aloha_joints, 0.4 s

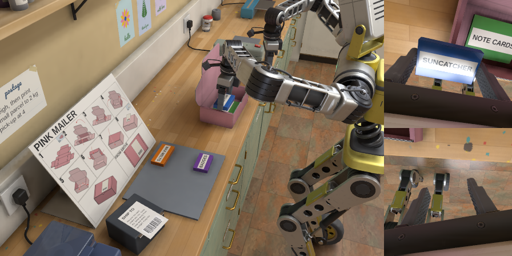R joints 117 44 -103 115 -70 88 -131, 377 -154 152, 0 0 -100, 33 -94 0, 60. L joints 114 34 -108 98 -75 81 -120, 467 136 127, 8 0 -100, 0 -100 0, 89. Torso joints 371. Base. Camera 132 1244 862, 31 -74 -60, -92 -39 0
[1.986, 0.591, -1.891, 1.705, -1.315, 1.413, -2.095, 0.81, 2.042, 0.771, -1.790, 2.015, -1.222, 1.533, -2.282, 0.54, 0.371, 0.000, 0.000, 0.000]

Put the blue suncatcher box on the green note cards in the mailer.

[1.959, 0.328, -1.864, 1.589, -1.281, 1.381, -1.954, 0.74, 2.041, 0.770, -1.791, 2.016, -1.223, 1.531, -2.280, 0.54, 0.372, 0.000, 0.000, 0.000]
